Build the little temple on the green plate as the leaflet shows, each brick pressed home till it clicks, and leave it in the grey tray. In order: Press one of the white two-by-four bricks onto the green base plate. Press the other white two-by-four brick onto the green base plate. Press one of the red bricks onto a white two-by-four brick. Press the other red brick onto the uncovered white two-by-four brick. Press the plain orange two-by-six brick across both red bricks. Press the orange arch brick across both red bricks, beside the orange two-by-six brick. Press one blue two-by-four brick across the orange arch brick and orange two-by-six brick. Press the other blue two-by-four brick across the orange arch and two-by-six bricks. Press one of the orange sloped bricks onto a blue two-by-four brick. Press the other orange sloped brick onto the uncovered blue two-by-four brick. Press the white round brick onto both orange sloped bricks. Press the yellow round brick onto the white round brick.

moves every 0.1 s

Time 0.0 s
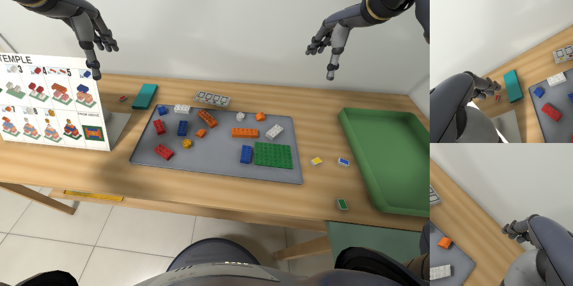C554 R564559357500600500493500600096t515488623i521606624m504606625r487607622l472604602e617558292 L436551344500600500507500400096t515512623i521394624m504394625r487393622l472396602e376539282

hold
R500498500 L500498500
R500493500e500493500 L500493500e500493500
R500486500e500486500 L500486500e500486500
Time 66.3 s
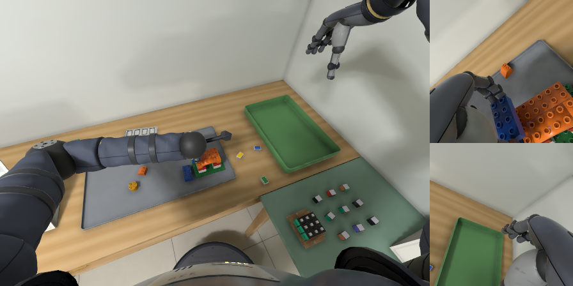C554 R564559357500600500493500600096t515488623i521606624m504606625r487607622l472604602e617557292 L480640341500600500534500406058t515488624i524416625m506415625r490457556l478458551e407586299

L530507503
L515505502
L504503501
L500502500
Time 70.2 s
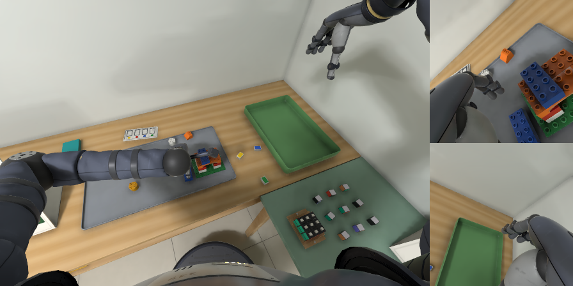C554 R564559357500600500493500600096t515488623i521606624m504606625r487607622l472604602e617557292 L469647332500600500527500404085t514504624i524403625m506404625r490459565l478461558e397587293

L496521498r500501501e498507494
L500510500l501500501
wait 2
L500500499
L500502499t500495500i500505500m500504500
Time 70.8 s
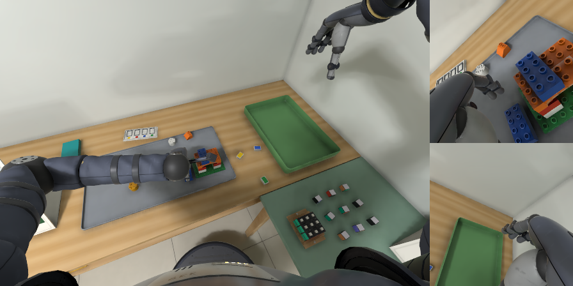C554 R564559357500600500493500600096t515488623i521606624m504606625r487607622l472604602e617557292 L468651331500600500527500404085t515504624i524403625m506404625r490460566l479461559e397589291

L501511499500500501500i500506500m500505500
L501520500500499501500t500495500i500506500m500505500
L501521500t500495500i500506500m500505500
L500516500t500495500i500506500m500505500
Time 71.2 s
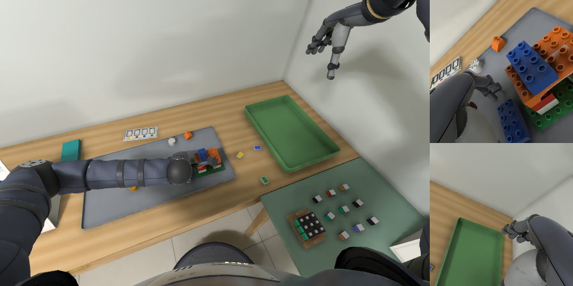C554 R564559357500600500493500600096t515488623i521606624m504606625r487607622l472604602e617557292 L469658331499600500527500404072t515497624i524411625m506410625r490460566l479461559e398592290

L500510500t500495500i500506500m500505500
L500506500t500495500i500506500m500505500
Lt500495500i500506500m500505500
Lt501500500i500501500m500505500
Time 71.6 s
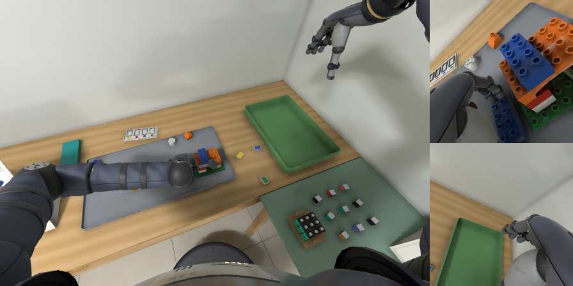C554 R564559357500600500493500600096t515488623i521606624m504606625r487607622l472604602e617557292 L469661331499600500527500404061t515493624i524417625m506416625r490460566l479461559e399594290

Lt500499500m500501500
Lt501489500i499505500m500504499r500500499l500500499
Lt501478498i499510499m500508498r500500497l500500497
Lt502472496i499514498m500512497
Li499514499r500500497l501500497
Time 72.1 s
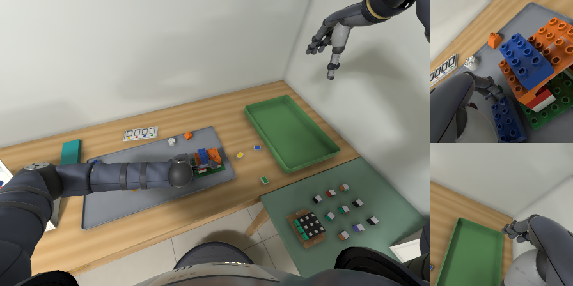C554 R564559357500600500493500600096t515488623i521606624m504606625r487607622l472604602e617557292 L469661331500600500527500404058t515491624i524418625m506417625r490460563l479461557e399594290

L500499500t502472496i499515499m499513498r500500497
L500493500l501499498
L500484500r500500497l500500498e497492504
L501471501e496486507
